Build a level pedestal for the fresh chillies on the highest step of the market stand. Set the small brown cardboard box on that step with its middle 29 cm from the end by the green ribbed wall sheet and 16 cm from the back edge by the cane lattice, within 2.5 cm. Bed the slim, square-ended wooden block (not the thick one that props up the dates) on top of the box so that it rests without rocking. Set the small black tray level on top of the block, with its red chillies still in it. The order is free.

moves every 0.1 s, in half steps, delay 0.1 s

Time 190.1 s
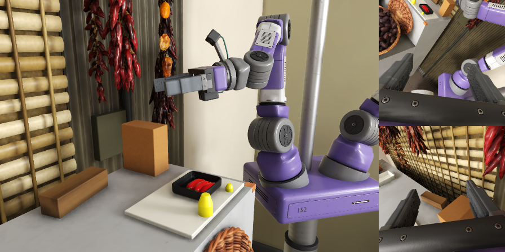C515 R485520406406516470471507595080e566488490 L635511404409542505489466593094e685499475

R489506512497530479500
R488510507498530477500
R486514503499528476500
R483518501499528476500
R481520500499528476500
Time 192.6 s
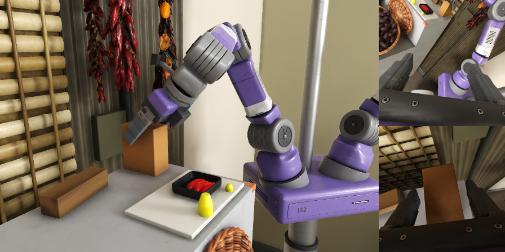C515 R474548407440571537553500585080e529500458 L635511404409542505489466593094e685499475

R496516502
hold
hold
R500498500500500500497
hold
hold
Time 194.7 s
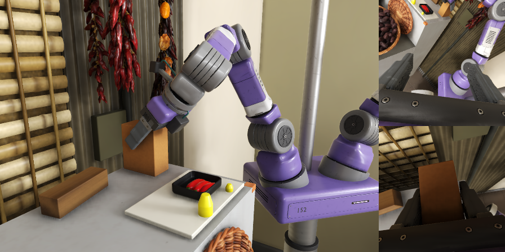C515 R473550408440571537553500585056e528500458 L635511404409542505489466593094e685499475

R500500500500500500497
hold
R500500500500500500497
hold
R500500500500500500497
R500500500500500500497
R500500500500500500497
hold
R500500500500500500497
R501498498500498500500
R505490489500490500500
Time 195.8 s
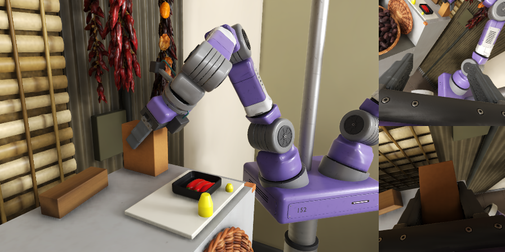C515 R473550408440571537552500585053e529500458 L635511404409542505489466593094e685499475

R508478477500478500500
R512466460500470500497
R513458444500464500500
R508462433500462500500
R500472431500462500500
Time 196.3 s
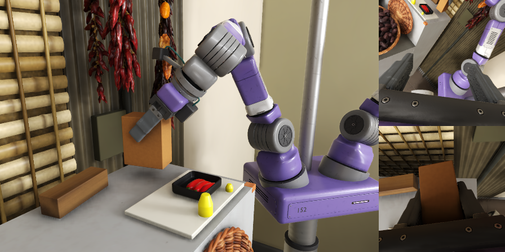C515 R476542396432571518526500597053e531498458 L635511404409542505489466593094e685499475

R494480429500460500500
R491484427500460500500
R491488427499462502497e481516482
R489492426499462502500
R485496428499462502500
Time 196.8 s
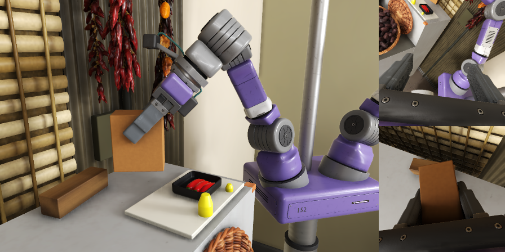C515 R474538377430571495493500600053e528501455 L635511404409542505489466593094e685499475

R486498426500462500500
R486502426500460500500
R486506426500460500500
R485510428499462502500
R485514428497462501500
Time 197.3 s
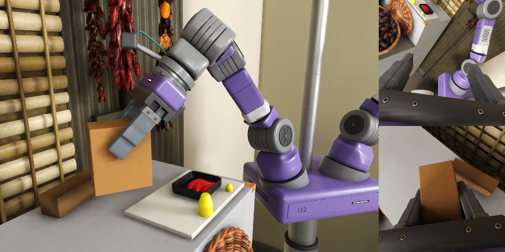C515 R470539357436571470457499590053e522507448 L635511404409542505489466593094e685499475

R486520431500462500500
R487524436500464500500
R490522450500472500500
R493516467499482502500
R499508483497490501500
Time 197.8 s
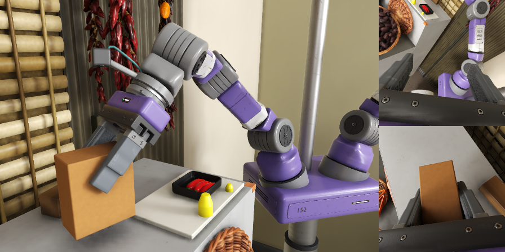C515 R466545340449571452431499572053e516518439 L635511404409542505489466593094e685499475

R501502496
R499498502500500500500
hold
R500500500
hold
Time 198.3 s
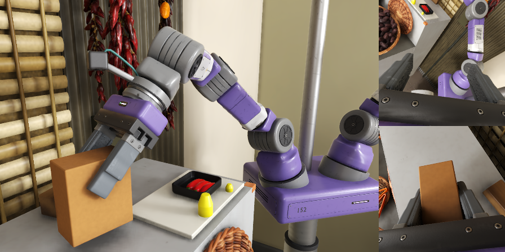C515 R466545339450571450430500571053e516519439 L635511404409542505489466593094e685499475

R502506501
R502514501
R502518501
R500516500
R502516501
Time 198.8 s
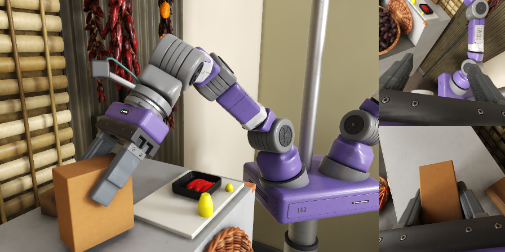C515 R466548339449571450430500571053e515519440 L635511404409542505489466593094e685499475

R502514501500500500526
R502508501
hold
hold
R500502500
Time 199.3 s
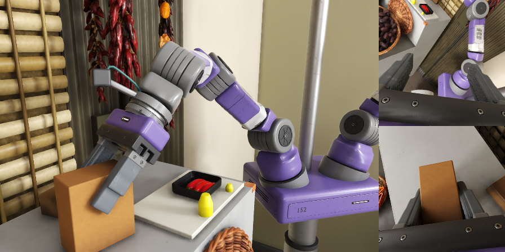C515 R467551339449571450430500571063e515518441 L635511404409542505489466593094e685499475

hold
hold
hold
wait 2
R513480513
R529460529
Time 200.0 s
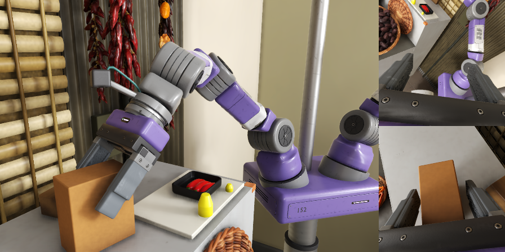C515 R467549340449571450430500571079e515517442 L635512404409542505489466593094e685499475

R542442542
R545432551
R526434563497500498500
R500450572496502499504
R475480582497504501500
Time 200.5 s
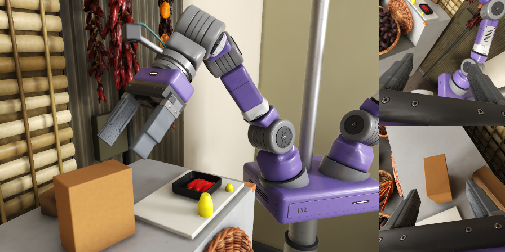C515 R475534354449570449430501572079e522505453 L635511404409542505490466593094e685499475

R460506586499506502500
R449530581501506503500
R446546570503504502500
R451562559504502501500
R461570548504500498500
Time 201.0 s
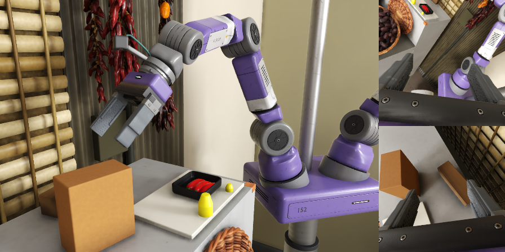C515 R462542376446569452433499574083e536494466 L635511404409542505490466593094e685499475

R473558537502500497500
R486538524502500497500
R494518513
hold
R500502500
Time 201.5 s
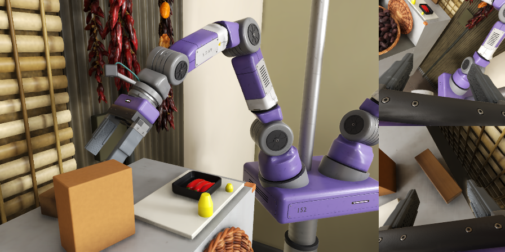C515 R458551382447571453433500574083e536494467 L635511404409542505489466593094e685499475

hold
R499504497
R489520488
R477538477
R473544475
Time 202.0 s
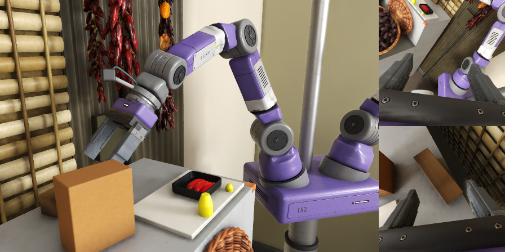C515 R456556380447571453433500574083e530497466 L636511404409542505489466593094e685499475

R474538478e450528496
R481530482
R486522488
R496512492
R497504498
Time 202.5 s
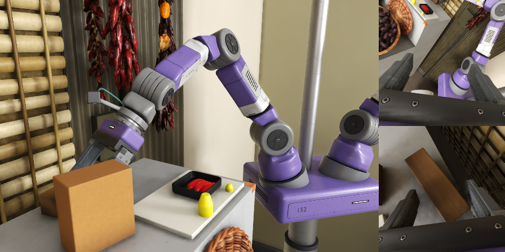C515 R451563376447571453433500575083e521502464 L635511404409542505489466593094e685499475

hold
R500500500500500500492
hold
hold
R500500500500500500492
R502500501500500500492
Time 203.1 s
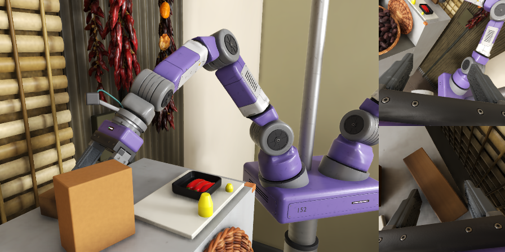C515 R451563375447571453433500574071e521502464 L635511404409542505489466593094e685499475

R502500501500500500492
R500500500500500500492
R500500500500500500492
R500500500500500500492
R500500500500500500492
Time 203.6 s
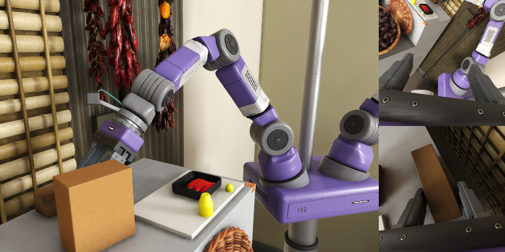C515 R451563376447571453433500574051e521502464 L635511404409542505489466593094e685499475

R500500500500500500492
R500500500500500500492
hold
R500500500500500500492
hold
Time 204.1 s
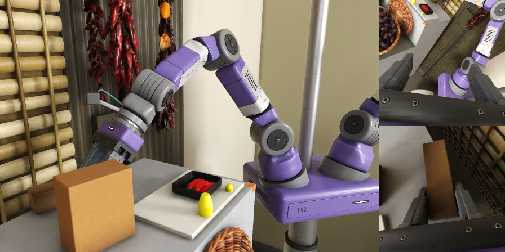C515 R451563376447571453433500574044e521502464 L635511404409542505489466593094e685499475

R500500500500500500492
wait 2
R506476487
R514450476
R522428464
R526416457499502502500
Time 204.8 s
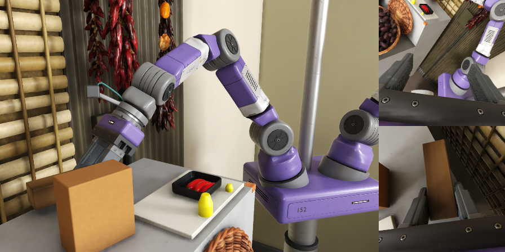C515 R453556372448571453433500575044e521502463 L635511404409542505489466593094e685499475

R528412454499504502500
R530416451
R534422446500502500500
R538434439500502500500
R544466433
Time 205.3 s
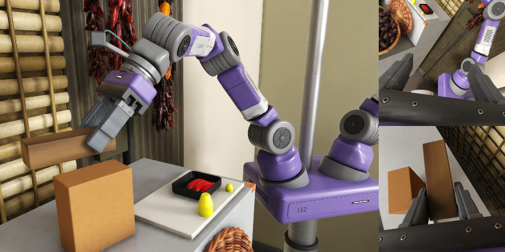C515 R462534358447571454435500576044e520507451 L635511404409542505489466593094e685499475

R547496433499502502500
R538512446
R525514466
R512508486
hold
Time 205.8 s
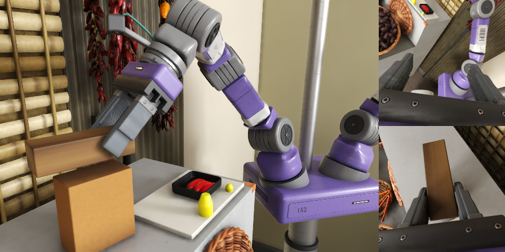C515 R471534344446571455436500577044e521513441 L635511404409542505489466593094e685499475

hold
R500500500
hold
R501506503500496500500
R503514507500492500500
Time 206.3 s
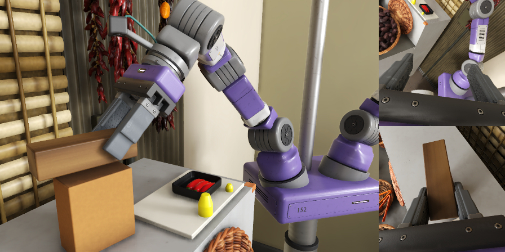C515 R471534344446571454436500576044e521513441 L635511404409542505489466593094e685499475

R504516508500490500500
R506514506500492500526
R503508502
R502502501500498500500
R500502500
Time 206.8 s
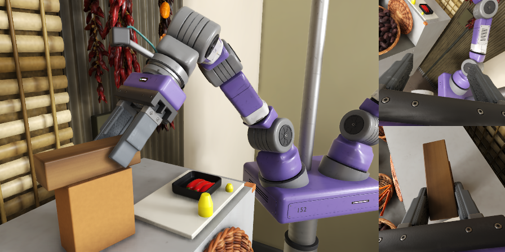C515 R472537346449571451431500572059e520510446 L635511404409542505490466593094e685499475

hold
hold
hold
hold
R513482513
R527462528
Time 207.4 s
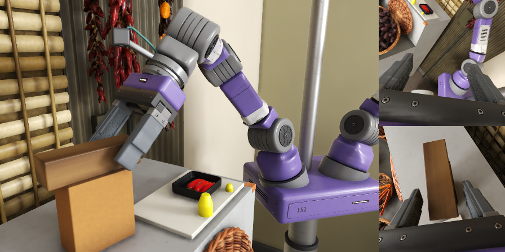C515 R473537346449571451431500572070e520510446 L635511404409542505489466593094e685499475

R541446539
R551444550502498501516
R560468559501496503500
R562500565501492506500
R563524568500490507500
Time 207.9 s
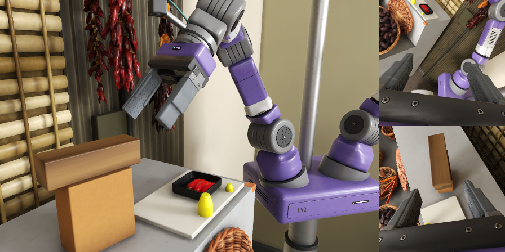C515 R486526359449570450429498570081e530499458 L635511404409542505490466593094e685499475

R562538565501490506500
R558550560499486502500
R551560553497484501500
R541570546497484498500e527494554
R534574535498482496500e496500545
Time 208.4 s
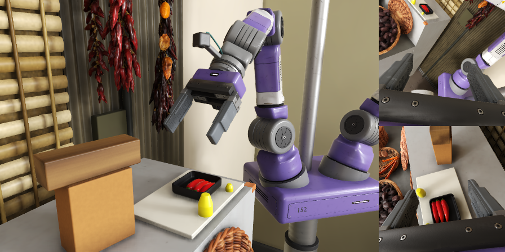C515 R502541376454567441420497560086e556488479 L635511404409542505490466593094e685499475

R526560522499484494500e488502528
R516542513501490496500e490502515
R507522504
R502508501500498500500
R500500500
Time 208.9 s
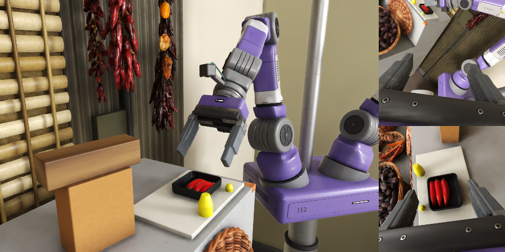C515 R506551380461567437415500553086e555488483 L635511404409542505490466593094e685499475

hold
hold
hold
R493514486
R485530476
R483538475
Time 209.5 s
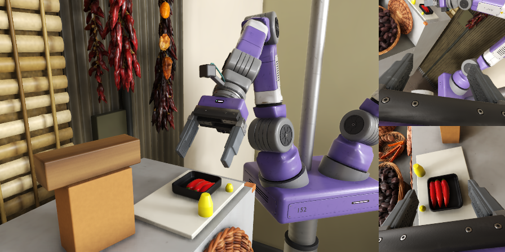C515 R506552379461567437415500552086e554488482 L635511404409542505489466593094e685499475

R489536481
R494530491
R498524499
R501514498
hold
